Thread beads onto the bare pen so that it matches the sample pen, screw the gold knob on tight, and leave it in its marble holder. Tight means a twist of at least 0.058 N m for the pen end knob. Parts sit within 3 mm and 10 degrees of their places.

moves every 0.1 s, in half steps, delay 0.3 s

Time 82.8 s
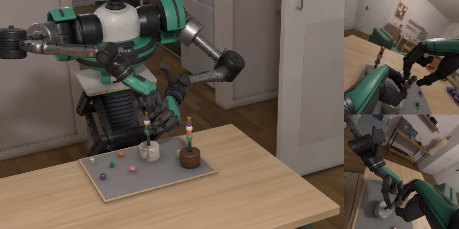C524 R470672650500600499600500496021t515529624i524565626m506565626r490541565l479539559e367621678 L472684650424542450445500583008t515466624i524443625m506442625r490457556l478458551e545679763

R502502501502390501500
R502502501502424501500e585500495
R501504502502466501500
hold
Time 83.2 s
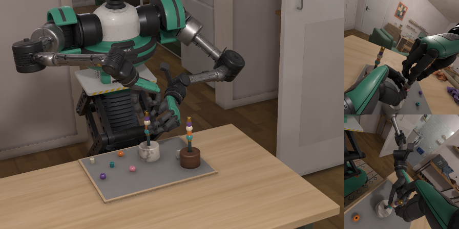C524 R470671649501600499575500566021t515529624i524565626m506565626r490541565l479539559e380631674 L472684650424542450445500583008t515466624i524443625m506442625r490457556l478458551e544678764

hold
hold
hold
R500500500500502500500t500503500i500496500m500496500
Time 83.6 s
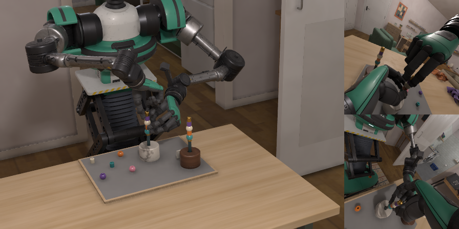C524 R470672650501600500557499582021t515529624i524565626m506565626r490541565l479539559e391631673 L472684650424542450445500584008t515466624i524443625m506442625r490457556l478458551e544678764

R498500499500504500500t500505500i500494500m500494500
R498500499500508500500t500505500i500494500m500494500
R500502500500508500500t500505500i500493500m500494500
R500502500500510500500t500504500i500493500m500494500
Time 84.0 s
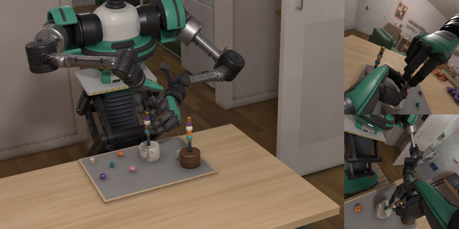C524 R470672649501600500558499582018t515530624i524563626m506563626r490541565l479539559e391631673 L472684650424542450445500584008t515466624i524443625m506443625r490457556l478458551e544678764

R500502500500520500500i500493499m500494499
R498504499499556502500t500504498i499497498m500498498
R498504499499592502500t501510496i498496497m500497497r500500498l500501498e409484512 Lm500508496
R496502501500614500500t502516494i498495497m499495496r500500497l501500497
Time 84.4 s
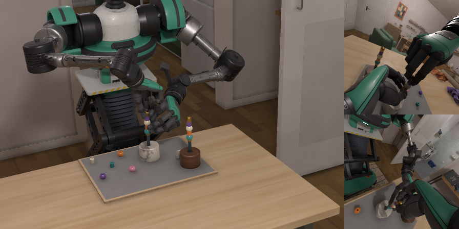C524 R470671649501600500563499578007t515534625i525556627m506556626r490541565l479539559e389631673 L472684650424542450445500584008t515466624i524443625m506443625r490457556l478458551e544678764

R497502503501618498500t503514496i498493498m499493497l501500497
R499502504501612498500r500500497l501501497e435460523
R501500502501602498500t503512496r500500497l501500497
R502502501500596500500l500500498
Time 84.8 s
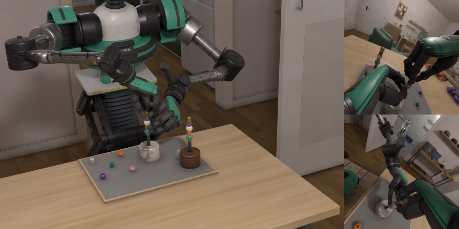C524 R469672649499600500597501526004t514537623i524556625m506556625r490541563l479539557e375629675 L472684650424542450445500584008t515466624i524443625m506443624r490457556l478458551e544678764

R502502501500596500500r500501497l500500498
R501502502500598500500
R501502502500606500500e540480491
R502502501500614500500r500501498l500501498
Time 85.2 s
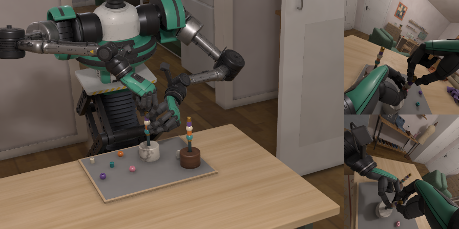C524 R470672650500600501590500457004t514537624i524555626m506556625r490540560l479539554e365621679 L472684650424542450445500584008t515466624i524443625m506443624r490457556l478458551e544678764

R502502499499620502500e589476486
R502502499499620502500
R502502501501622504500m500494497r499501499l500501499e617472498
R502502501501622502500e617480504
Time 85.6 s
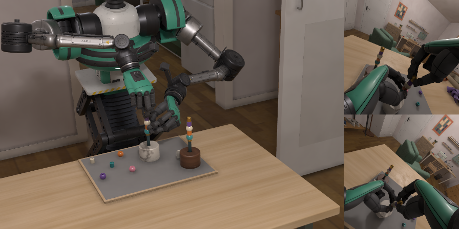C524 R470672650502600501538500408004t514536624i524555626m506556625r490542557l479540552e372617678 L472684650424542450445500584008t515466624i524444625m506443624r490457556l478458551e544678764

R502502501501620502500e615484512
R499504502501620502500e612482522
R499504502503620503500
R499504502503620503500e595508525 Le501500498
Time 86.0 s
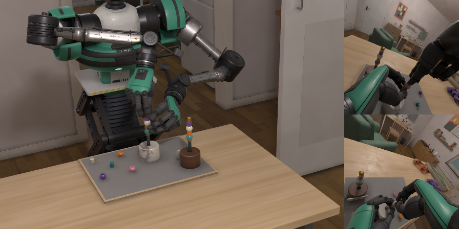C524 R470672650502600500457501410004t514536624i524555626m506556625r490543556l478541551e393612677 L472684650424542450445500583008t515466624i524443625m506443624r490457556l478458551e544678763

R502504501503620503500e587510529 Le502498499
R502502501502614501500e577510528 Le501498498
R501502502502576501500
R501502502
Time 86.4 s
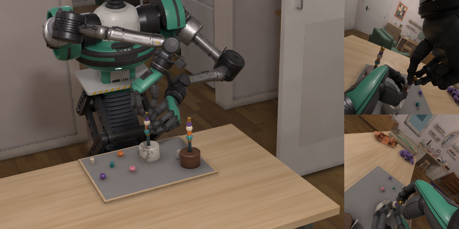C524 R470672649501600499405501470004t514536624i524555626m506556625r490543556l478541551e412611681 L472684650424542450445500584008t515466624i524443625m506443624r490457556l478458551e544678764

Rt504514495
R501502502502500499500
hold
hold
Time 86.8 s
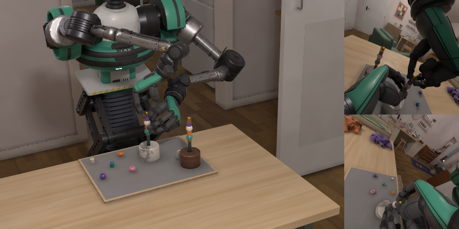C524 R470672649500600499401500513004t514536624i524555626m506556625r490543556l478541551e422613685 L472684650424542450445500584008t515466624i524443625m506443624r490457556l478458551e544678763

R500502500500494500500t503510497i499494498m500495498
R500502500500486500500t501504499i499498499m500498499
R500502500501470498500t500499500i500501500m500501500e487480501
R499504502501452498500t500499500i500501500
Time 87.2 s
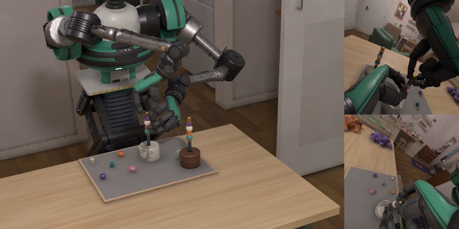C524 R470672650500600500401500513004t515536624i524555626m506556625r490543556l478541551e423614685 L472684650424542450445500584008t515466624i524443625m506443624r490457556l478458551e545678764

R498502501500424500500t500498500i500502500m500502500
R498504501500400500500t500498500i500502500m500503500e444452499
R500500500498388499500t500495500i500506500m500507500r500500501l500500501 Lt500488496i499506498
R499502502498386499500t500494500i500508500m500508500r500499502l500499503
